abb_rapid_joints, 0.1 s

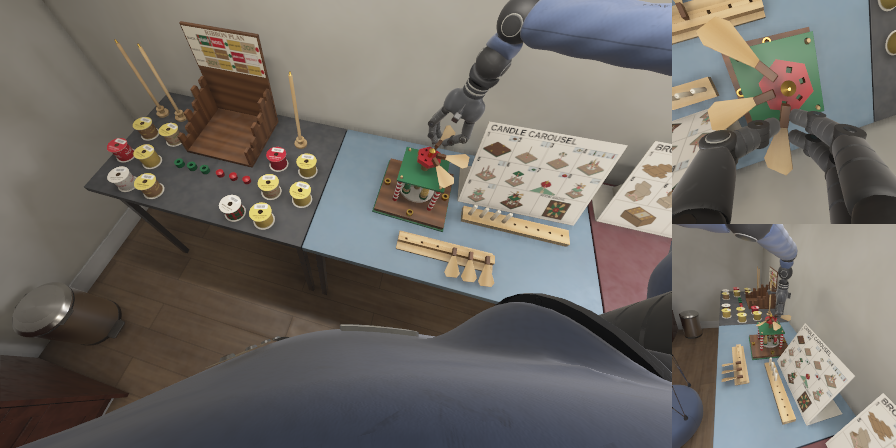R joints 87 60 -101 97 -70 0 81, 757 -441 259, 6 13 -99, 69 71 14, 10, tips 0 -16 176, 15 16 178, -15 17 178. Torso joints 894. Base. Camera 122 -17 932, 48 -6 -88, -12 -99 0
MoveAbsJ [87.3,60.2,-101.0,97.4,-69.7,0.4,80.5], vmax, fine, tool0;
g_MoveTo 9.8;
Set_thumb [0.0,-16.2,175.5];
Set_index [15.2,15.5,177.6];
Set_middle [-15.2,16.8,177.6];
Set_torso [894.2];
Set_base [0.0,0.0,0.0];

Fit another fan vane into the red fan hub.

MoveAbsJ [86.8,60.8,-100.8,98.5,-68.4,-0.7,80.7], vmax, fine, tool0;
g_MoveTo 0.0;
Set_thumb [0.0,-11.9,174.1];
Set_index [15.2,10.9,176.2];
Set_middle [-15.2,12.2,176.2];
